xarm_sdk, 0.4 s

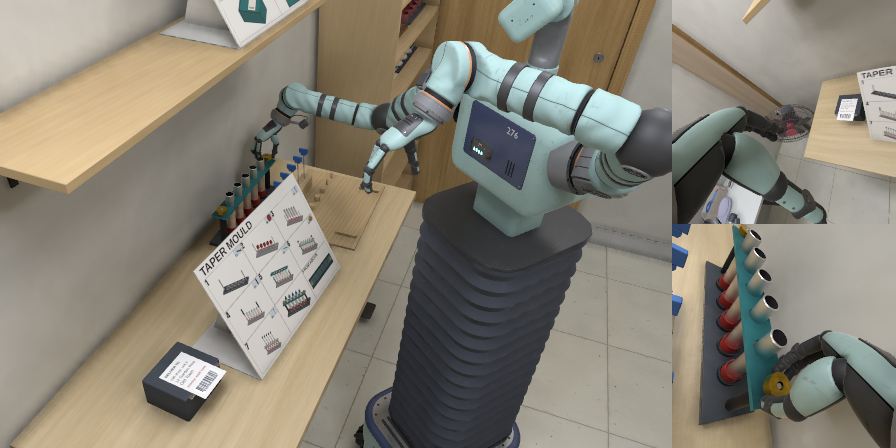R 308 -671 129, -1 0 -100, 100 -7 -1, 25, tips 13 20 105, 20 57 106, 5 58 105. L 440 113 551, 0 0 -100, -100 0 0, 81, tips 13 10 103, 18 -89 104, 3 -90 105. Base. Camera 949 743 1067, -43 -67 -61, -86 51 5
right.set_servo_cartesian([307.7, -671.4, 129.0, -179.7, 0.0, 86.2])
right.set_gripper_position(260)
right.move_thumb(13.0, 20.3, 104.7)
right.move_index(19.9, 56.9, 105.7)
right.move_middle(5.2, 58.3, 105.3)
left.set_servo_cartesian([439.9, 113.0, 551.1, 179.8, 0.2, -89.9])
left.set_gripper_position(850)
left.move_thumb(12.7, 10.3, 103.3)
left.move_index(17.8, -89.0, 104.3)
left.move_middle(3.4, -89.5, 105.2)
base.move(0.0, 0.0, 0.0)

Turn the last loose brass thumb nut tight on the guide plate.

right.set_servo_cartesian([308.0, -671.2, 128.8, -180.0, -0.2, 49.5])
right.set_gripper_position(59)
right.move_thumb(15.8, 52.2, 91.4)
right.move_index(17.9, 40.4, 99.5)
right.move_middle(4.3, 43.6, 99.0)
left.set_servo_cartesian([439.3, 113.2, 551.4, 179.8, 0.2, -89.9])
base.move(-0.1, 0.0, 0.0)
